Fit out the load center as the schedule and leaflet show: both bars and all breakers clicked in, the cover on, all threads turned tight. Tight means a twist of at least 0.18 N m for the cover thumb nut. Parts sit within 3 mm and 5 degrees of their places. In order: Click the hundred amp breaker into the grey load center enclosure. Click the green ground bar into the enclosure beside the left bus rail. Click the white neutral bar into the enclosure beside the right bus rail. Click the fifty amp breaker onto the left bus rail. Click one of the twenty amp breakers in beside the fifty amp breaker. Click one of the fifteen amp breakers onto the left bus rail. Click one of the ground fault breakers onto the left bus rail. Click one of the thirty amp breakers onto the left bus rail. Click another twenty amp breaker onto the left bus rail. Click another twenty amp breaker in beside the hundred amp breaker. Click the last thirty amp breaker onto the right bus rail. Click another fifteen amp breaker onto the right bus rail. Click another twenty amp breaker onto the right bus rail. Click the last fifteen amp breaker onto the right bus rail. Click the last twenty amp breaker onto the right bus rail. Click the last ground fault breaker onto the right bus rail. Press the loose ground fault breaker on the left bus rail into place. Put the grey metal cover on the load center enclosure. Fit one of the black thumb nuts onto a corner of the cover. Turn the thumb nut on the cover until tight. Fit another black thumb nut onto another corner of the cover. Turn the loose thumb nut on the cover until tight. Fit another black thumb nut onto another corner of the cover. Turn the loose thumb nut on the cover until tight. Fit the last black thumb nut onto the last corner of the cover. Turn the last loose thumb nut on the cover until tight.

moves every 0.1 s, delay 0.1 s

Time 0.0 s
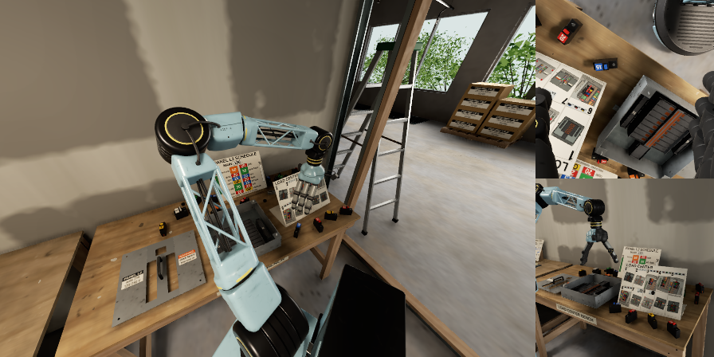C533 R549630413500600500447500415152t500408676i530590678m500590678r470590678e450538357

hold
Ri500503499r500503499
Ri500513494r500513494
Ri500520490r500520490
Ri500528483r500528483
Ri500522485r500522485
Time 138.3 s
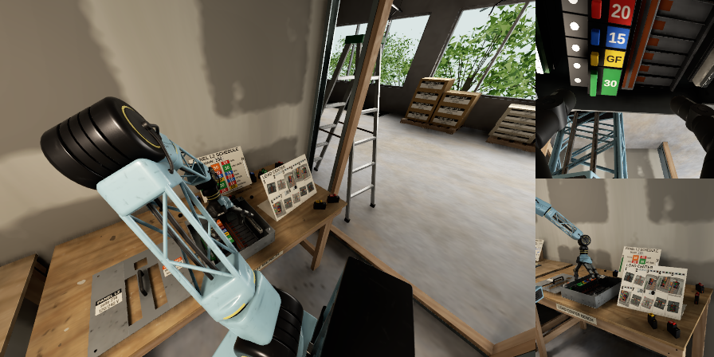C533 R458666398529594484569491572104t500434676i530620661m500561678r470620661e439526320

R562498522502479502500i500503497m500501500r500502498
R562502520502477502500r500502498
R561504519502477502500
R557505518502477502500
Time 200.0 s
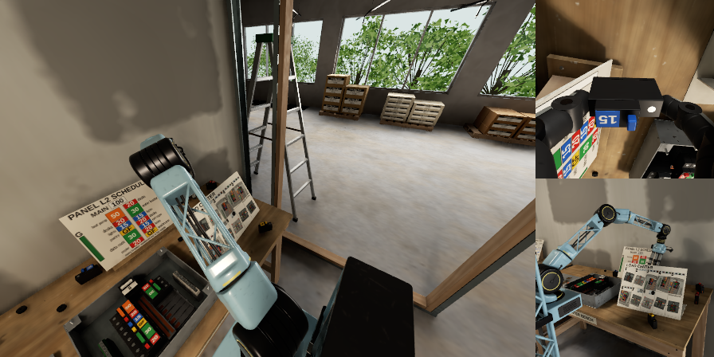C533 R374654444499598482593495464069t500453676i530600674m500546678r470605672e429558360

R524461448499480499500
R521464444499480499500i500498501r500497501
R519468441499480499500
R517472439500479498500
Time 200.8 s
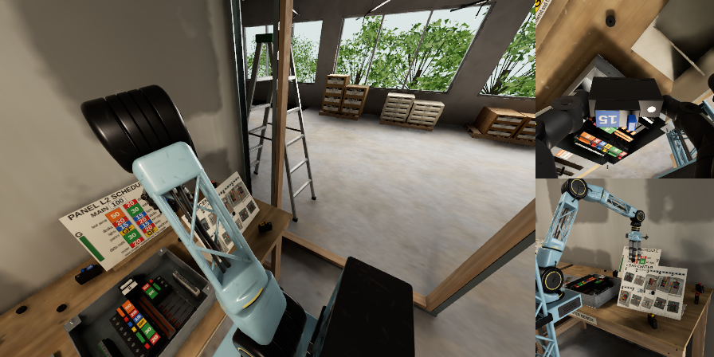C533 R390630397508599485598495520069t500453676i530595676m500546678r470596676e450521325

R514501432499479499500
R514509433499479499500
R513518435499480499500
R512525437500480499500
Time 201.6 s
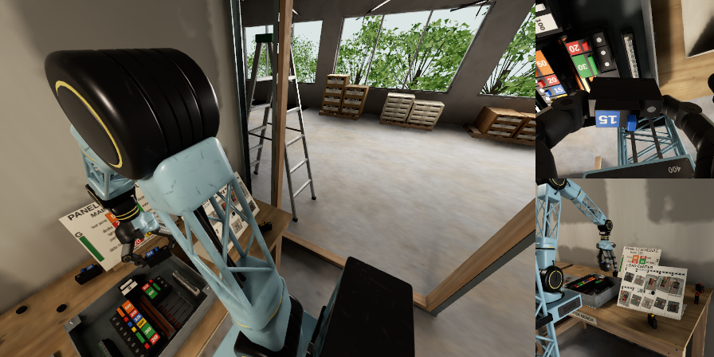C533 R401645346517598492571493570069t500453676i530595676m500546678r470596676e469509303

R508552461500485500500
R506558470500487500500
R504556481500490500500
R502546491499493500500
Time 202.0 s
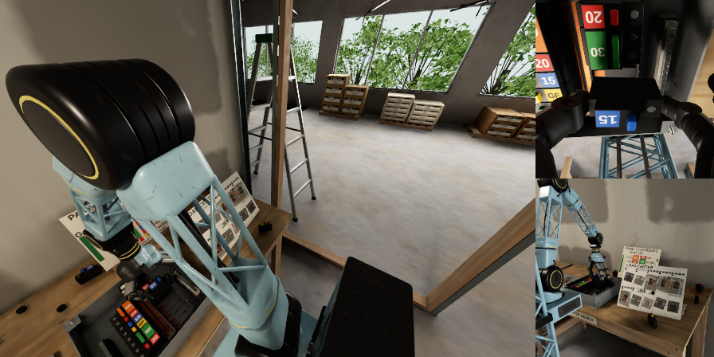C533 R404668331519598496556493583069t500453676i530595676m500546678r470596676e461511302

R501530497
R500513500500499501500
hold
R501499500
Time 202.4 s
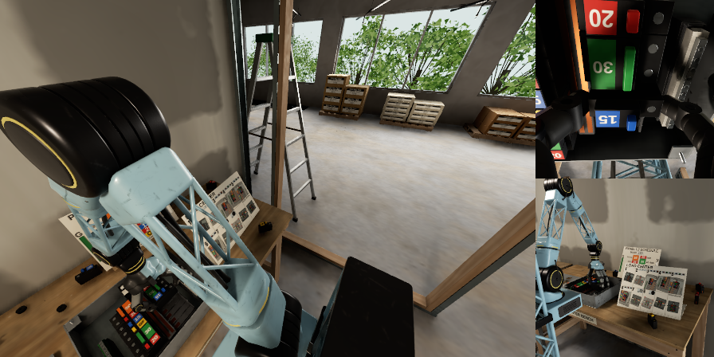C533 R404679330519598496551493586069t500453676i530595676m500546678r470596676e451516304

hold
R499500500
R496501499
R494504499499499500500
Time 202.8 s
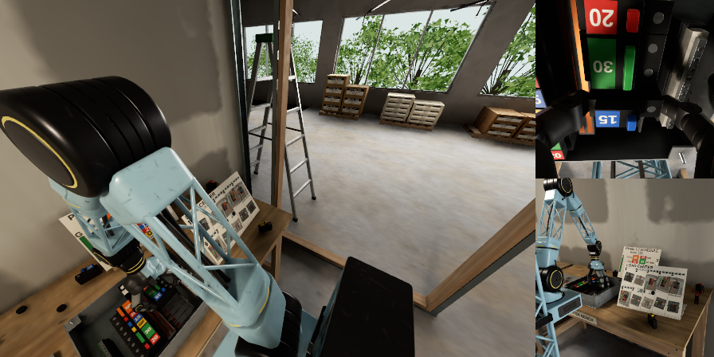C533 R404679330518598496552493585069t500453676i530595676m500546678r470596676e451516304

R495507501
R497508501
R499508500
R499509500
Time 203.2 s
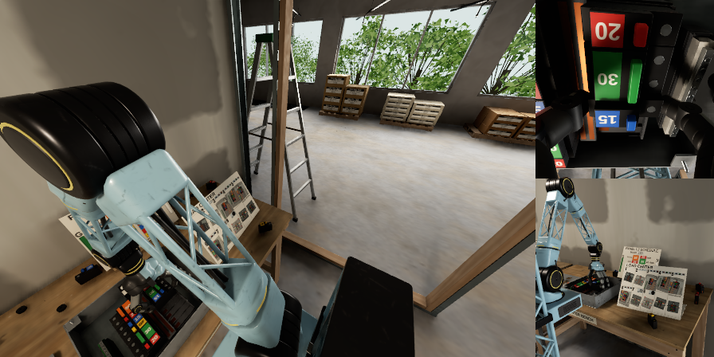C533 R402682330518598496551494586069t500453676i530595676m500546678r470596676e448517305

R500510500
R500509500
R500512500
R500513500
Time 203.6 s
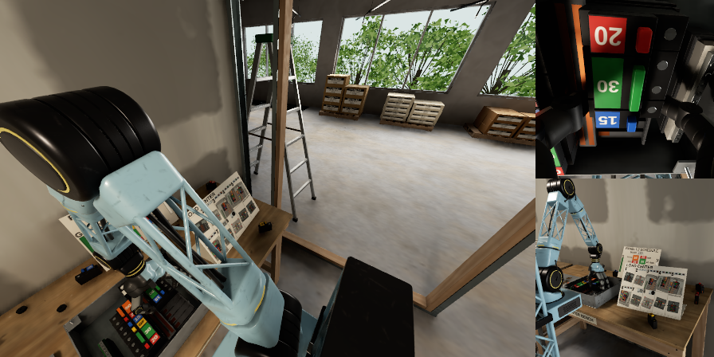C533 R401684330518598496551494586069t500454676i530596676m500546677r470596676e445519306

R500512500
Rm500456488r500499501
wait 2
R501504500
R501497501
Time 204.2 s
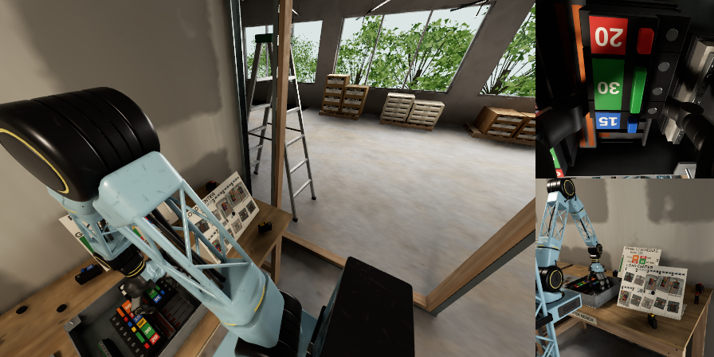C533 R401684330518598496551494586069t500454675i530597676m500546677r470595677e445519306

R500497500
R500497500
hold
hold
Rt500493500i500515491m500510500r500515492
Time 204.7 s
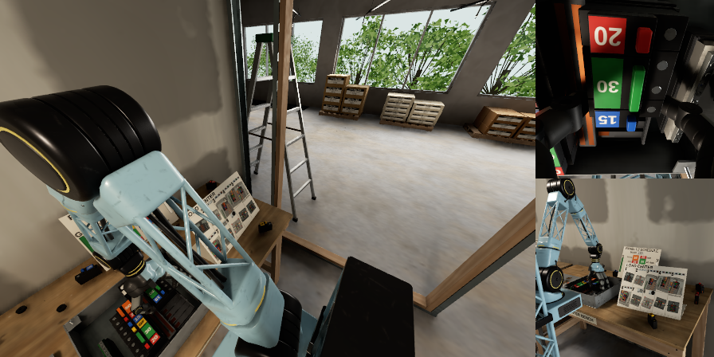C533 R402684330518598496551494586069t500453676i530596676m500546677r470595677e446519306

Rt500489500m500514500
Rt500487499i500515491m500515500r500515491
Rt500491499i500514490r500514490
Rt500495499i500511492m500498500r500513490
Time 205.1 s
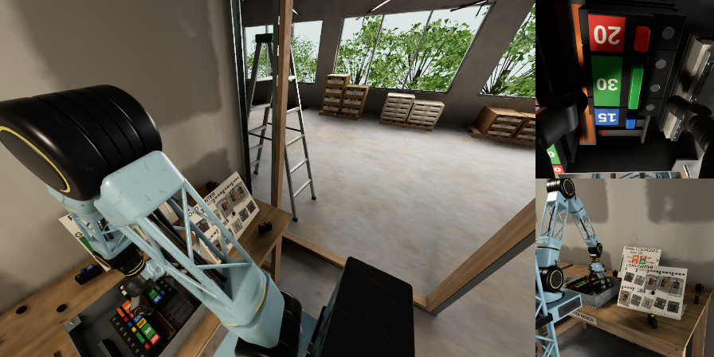C533 R402683330518598496551494586088t500447675i530611667m500558678r470610668e447518306

Rt500498500i500509493m500493500r500512490
Rt500501500i500511491m500492500r500507494
Rt500502501i500513489
Rt500503501
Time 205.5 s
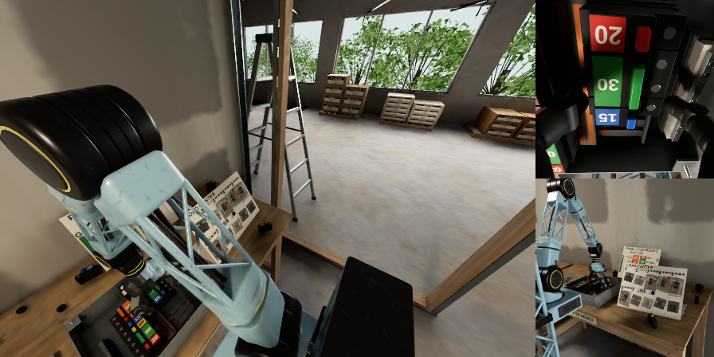C533 R402683330518598496551494586081t500449675i530615664m500553678r470623658e447518306

hold
Rt500501500i500501500
Rt500499500i500499502
Rt500498500
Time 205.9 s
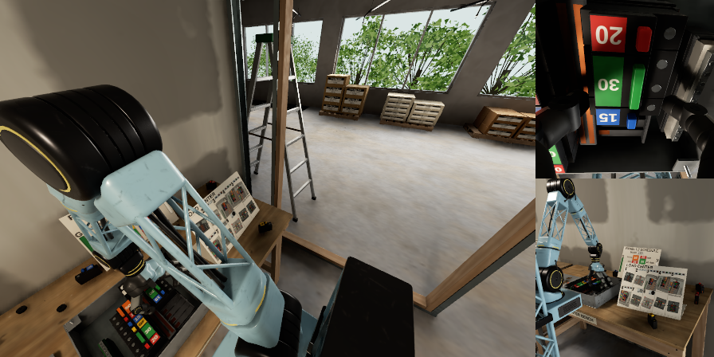C533 R402683330518598496551494586078t500451676i530626655m500552678r470624657e447518306

R500497501i500499501
R499493501t500499500
R498487501m500501500
R497482503
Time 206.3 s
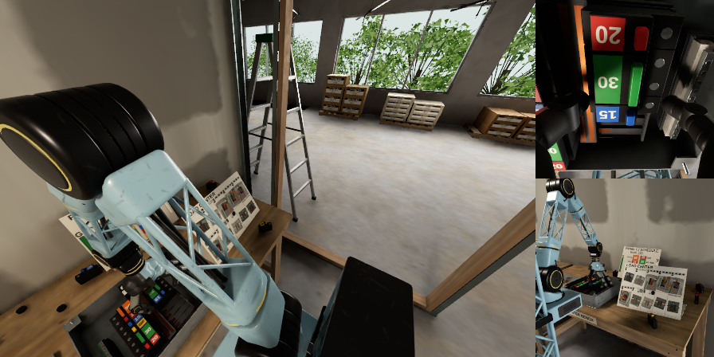C533 R401681330518598496551494586079t500449676i530624657m500552678r470624657e448518305

R494477508
R490475517500499500500
R483480535500495500500
R476487553501491501500
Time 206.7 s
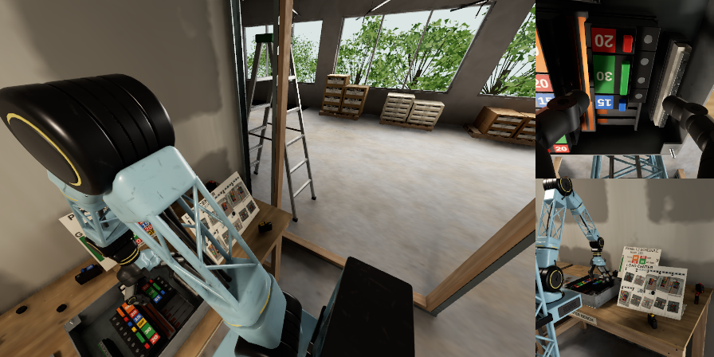C533 R398672335518598496550494587080t500449676i530625657m500552678r470624657e453515305

R473491563501488501500
R473491563501487501500e485513528
R473491563501485501500
R473491564501484502500
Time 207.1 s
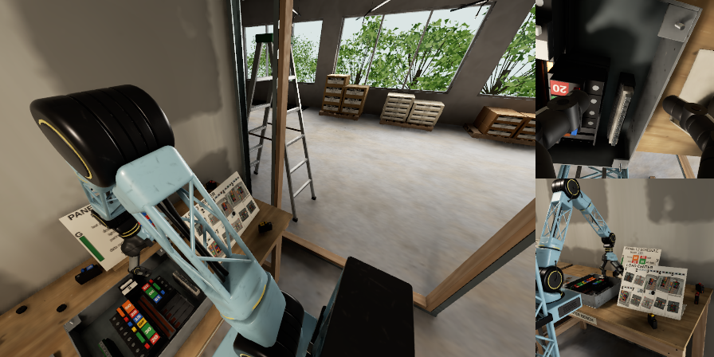C533 R387667360517599500534494594080t500449676i530625657m500552678r470624657e448519313

R473492563501483502500
R475491562501483503500
R477492564501482503500
R480493566501482503500
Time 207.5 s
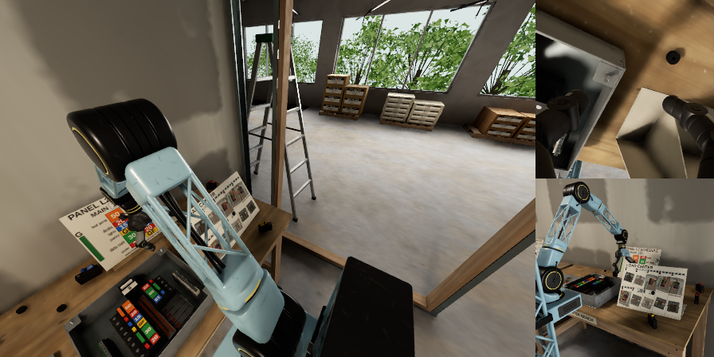C533 R377664386514599504511494599080t500449676i530625657m500552678r470624657e442526326

R485495567501481502500
R491497567501481503500
R499498568501481503500
R505499568500480503500
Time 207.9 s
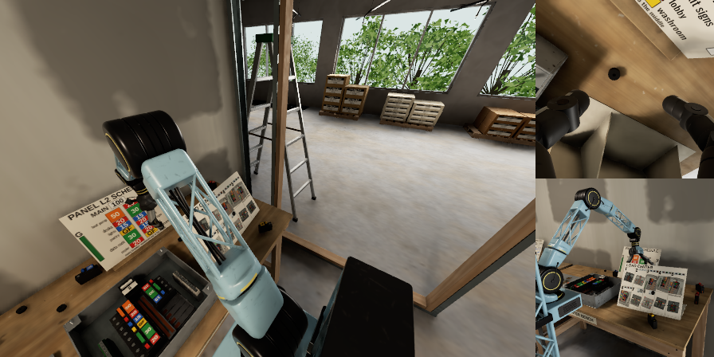C533 R371662413510599507484494599080t500449676i530625657m500552678r470624657e440534340

R512502568500480503500
R519505566500480503500
R527506563500481503500
R533508560500481503500
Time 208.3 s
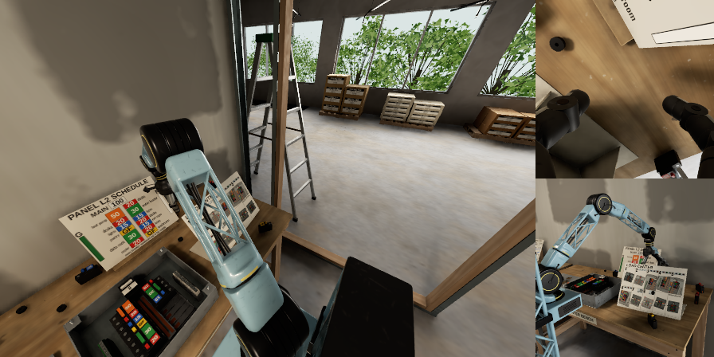C533 R377663440505600508457494590080t500449676i530625657m500552678r470624657e443542356

R538510557500481503500e530515538
R542511554500481503500e533515537
R546511551500482502500e534515535
R548512549499482502500e533517533
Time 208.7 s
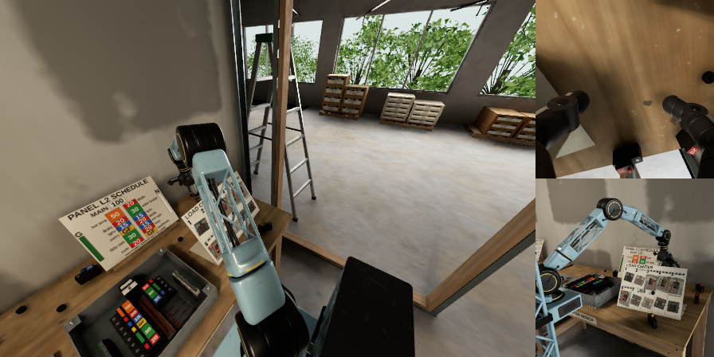C533 R393667463499600508434494575080t500449676i530625657m500552678r470624657e454548372

R549513547499483502500e533519532
R550513547499484502500
R550512546499485501500
R549513547499486501500
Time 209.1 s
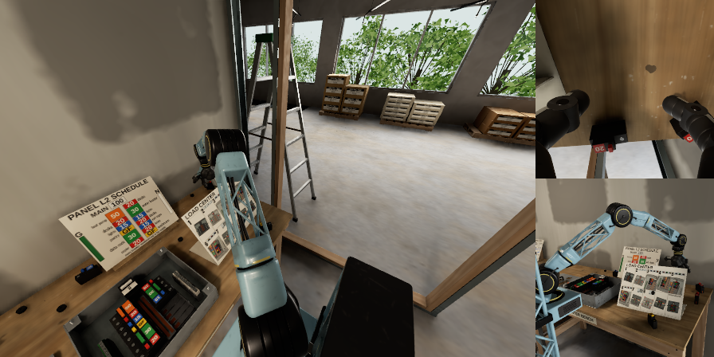C533 R413672483496600505418493557080t500449676i530625657m500552678r470624657e467557385

R549513547500487501500
R547513544500488501500
R536513534500492501500
R523514523500495501500
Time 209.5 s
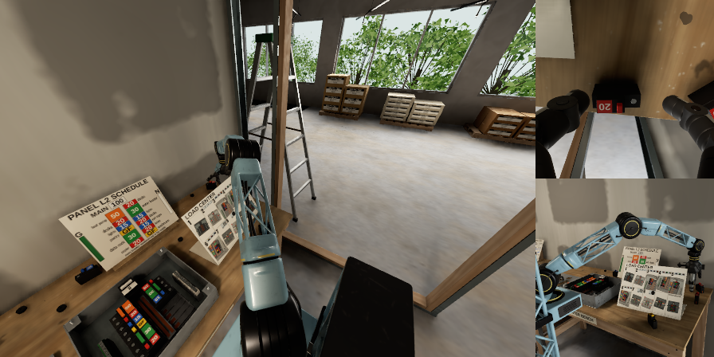C533 R432677501494600503409493541080t500449676i530625657m500552678r470624657e479570397

R510509511
hold
hold
hold
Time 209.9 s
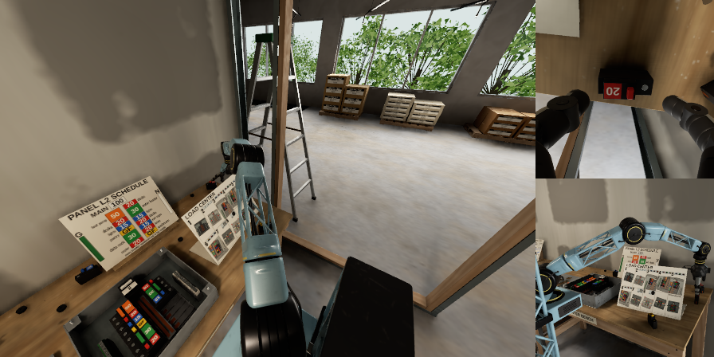C533 R437680506493600503408492538080t500449676i530625657m500552678r470624657e482576401

R499512501500501499500t500496500r500501499
R498523501500502499500t500495500m500501500
R497530501
R498525502500501500500
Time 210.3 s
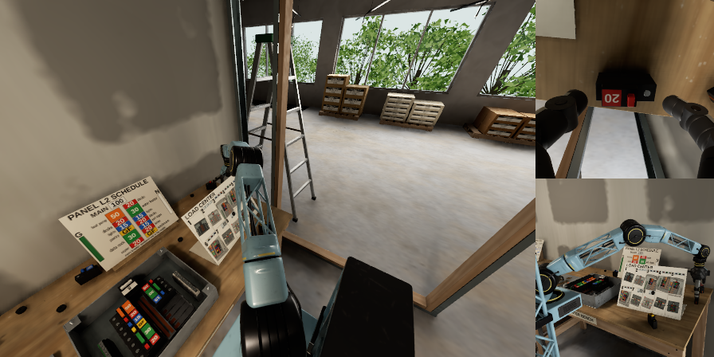C533 R436686506494600503409493540083t500446676i530625657m500553678r470625657e481579402

R499520501
R499514501
R499508499
hold
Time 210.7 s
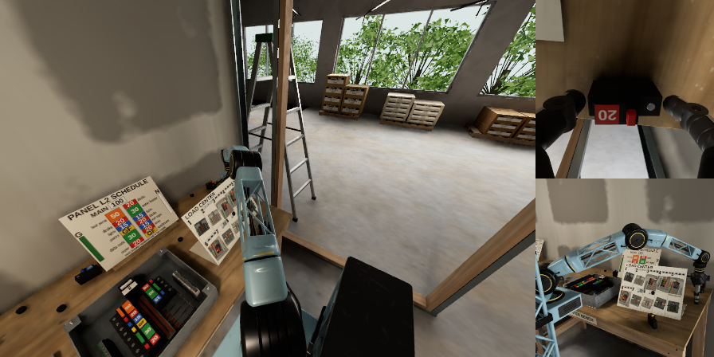C533 R436694506494600503409493541085t500445676i530625657m500553678r470625657e480584404

hold
hold
Rt500504500m500496500
Rt500507500m500493500
Rt500510500m500490500
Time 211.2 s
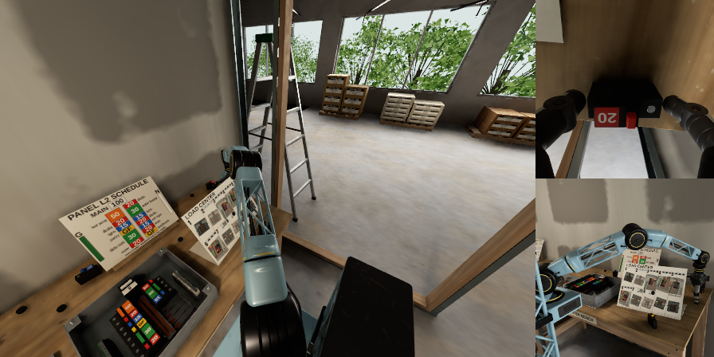C533 R435694506494600503409493541082t500446676i530625657m500552678r470625657e480584404

Rt500512500m500489500
Rt500502500m500499500
Rt500509499i500497503m500485498r500497503
Rt500519497i500493506m500468493r500494505
Rt500528494i500493506m500456487r500493506
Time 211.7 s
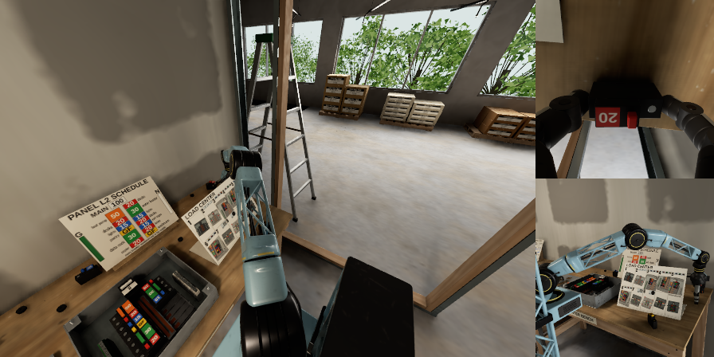C533 R435694506494600503409493541072t500452676i530624657m500547678r470624657e480584404

Ri500492506r500492506
Rt500530493i500492506m500457487r500492506
Ri500492506r500492506
Ri500492505r500492505
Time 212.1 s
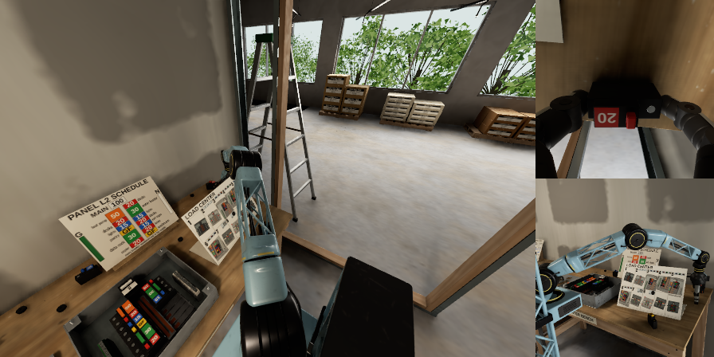C533 R435694506494600503409493541069t500452676i530615665m500545678r470615664e480584404

Ri500492505r500492505
R500490500i500492505r500492505
R499475499500501500500i500492505r500492505
R495457493500504500500i500492504r500492504
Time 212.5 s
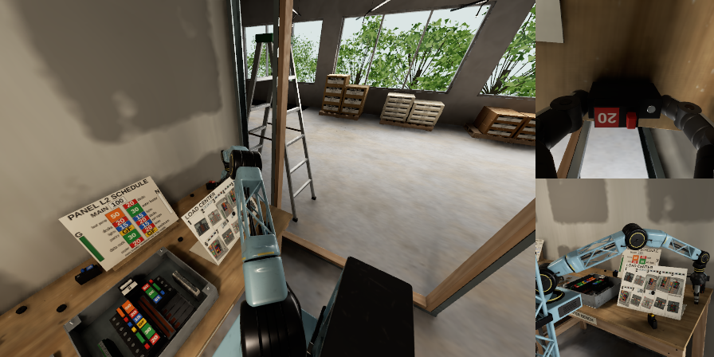C533 R436693506494600503409493541069t500453676i530605671m500545678r470606670e480584403

R489445484500507500500i500495502r500492504
R483441475500509500500
R479443469500510500500i500496501r500496502
R476448464500511500500e494455470
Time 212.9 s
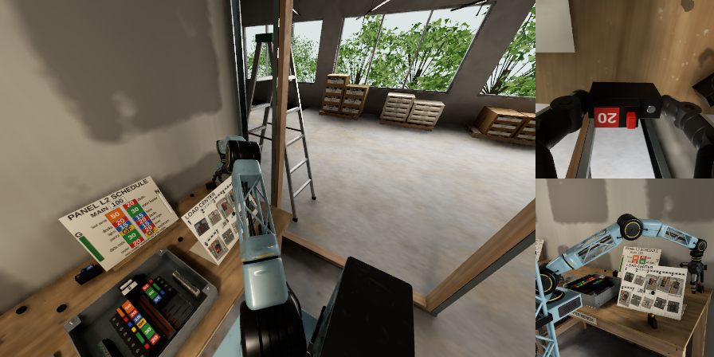C533 R432673501494600504413493548069t500453676i530598675m500545678r470597675e479569396

R473452461499512500500
R474455457499512500500
R474457454499513500500
R476461449499514499500
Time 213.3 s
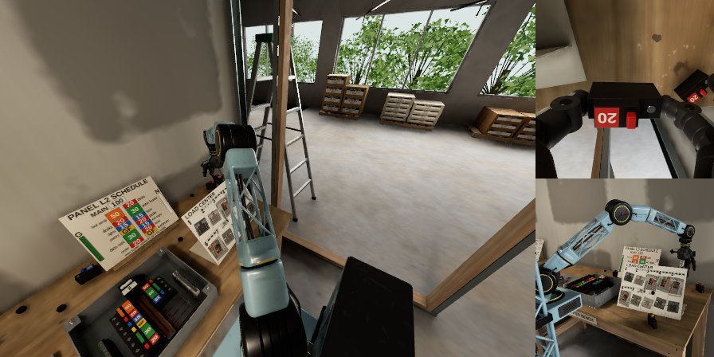C533 R421653485494600505422492562069t500453676i530594676m500545678r470595676e476551383

R479464446499514499500
R482468443499514500500
R486471441499515500500
R489474438499515500500
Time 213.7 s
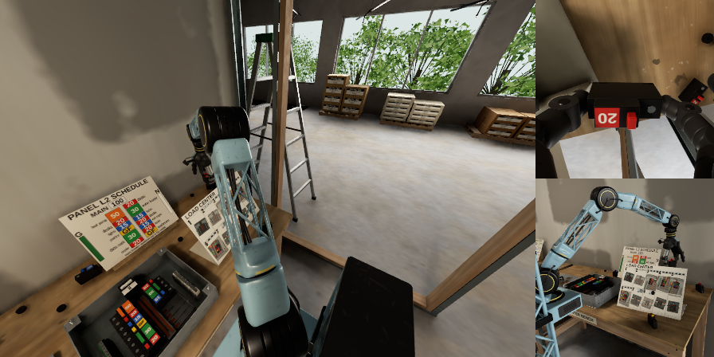C533 R412639464495600506436492576069t500453676i530594676m500545678r470595676e473534365

R490477437499515500500
R492479436499516499500
R494482435499516499500
R495484435499516499500
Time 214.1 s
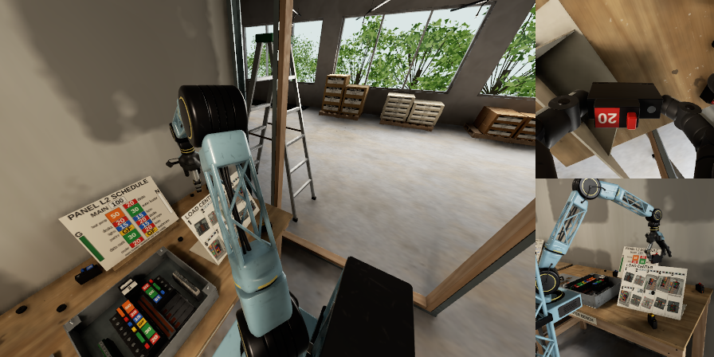C533 R408629438497600507455492589069t500453676i530594676m500545678r470595676e474520344

R497485434499516500500
R498487434499516500500
R499490433499516500500
R499494433499516499500
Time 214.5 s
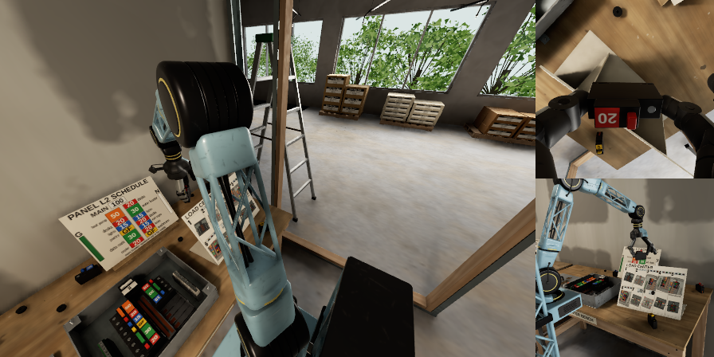C533 R407623411498600508476492597069t500453676i530594676m500545678r470595676e478511324

R499498433499516499500
R499503433499516499500
R499507433499515500500
R500513435498515500500
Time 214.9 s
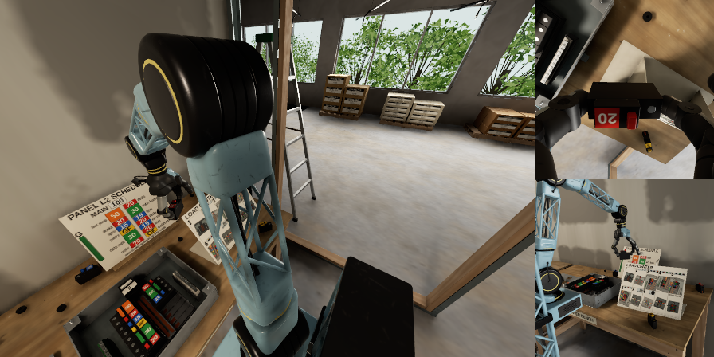C533 R407622384500600508499492600069t500453676i530594676m500545678r470595676e486506308

R501520437498514500500
R502528440499514500500
R503535443499514500500
R504540448499513500500
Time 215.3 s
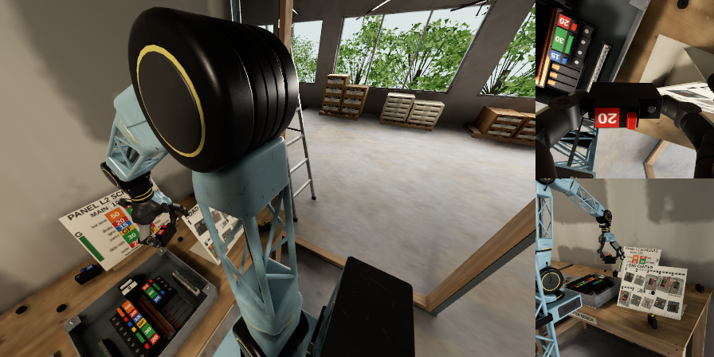C533 R407630358501600507520493598069t500453676i530594676m500545678r470595676e491504298

R504545452499513500500
R503549456499512500500
R503552459500511500500
R503555465500510500500
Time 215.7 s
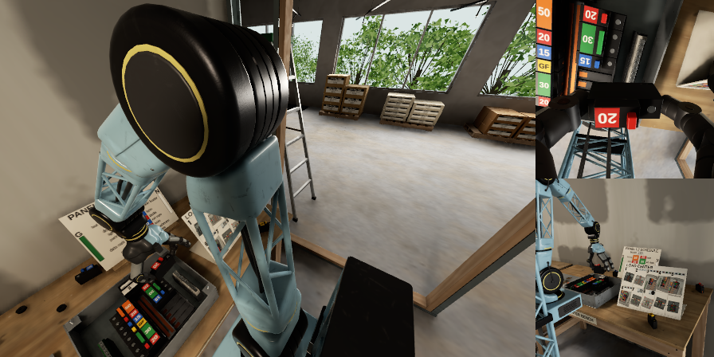C533 R408648338503600507538493592069t500453676i530594676m500545678r470595676e488505298

R503557471499510500500e462509522
R502553481499508501500e460512524
R501543491499505501500
R501527497500502501500
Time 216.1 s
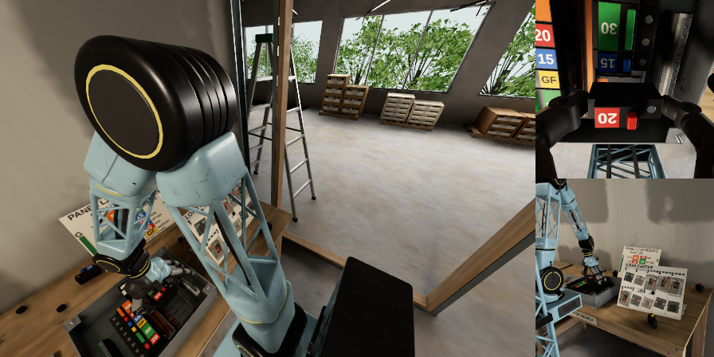C533 R410671325504600506551493586069t500453676i530594676m500545678r470595676e473508306

R501512500
hold
hold
hold
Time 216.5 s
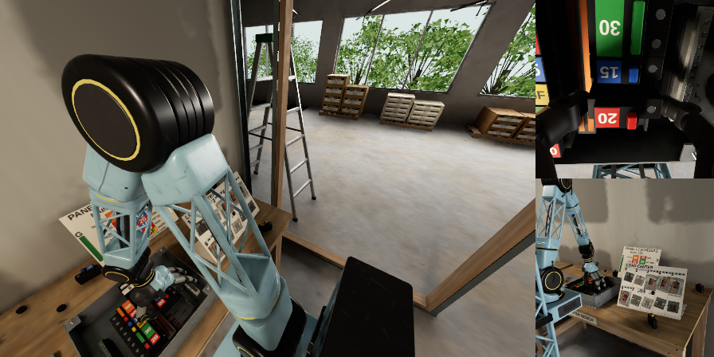C533 R410679325504600506552493585069t500453676i530594676m500545678r470595676e466511309

R496501503
R493502506499500500500
R493505506
R496508503
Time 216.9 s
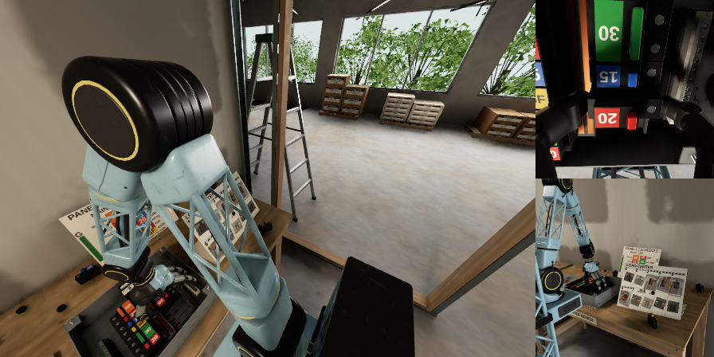C533 R408679326503600506552494585069t500453676i530594676m500545678r470595676e465511310

R498509500
R499509499
R500509500
R500509500
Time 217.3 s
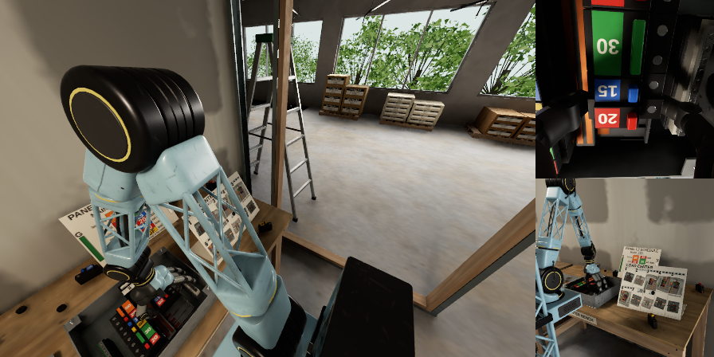C533 R407683326504600505552494585069t500453676i530594676m500545678r470595676e461513312

R500509500
R500512500
R499512500
hold
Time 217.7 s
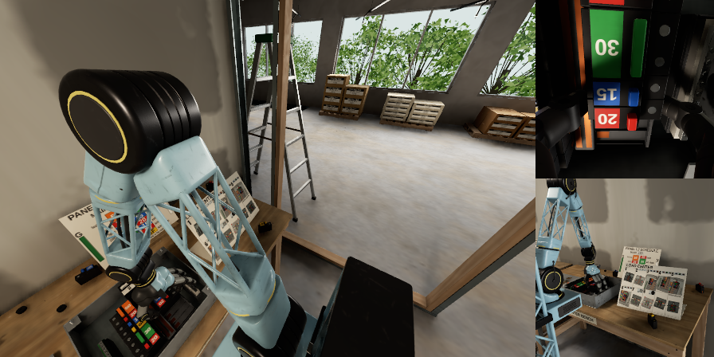C533 R407685326503600504552495585069t500453676i530594676m500545677r470595676e459514313

hold
R499503500
R499496500
R499495499
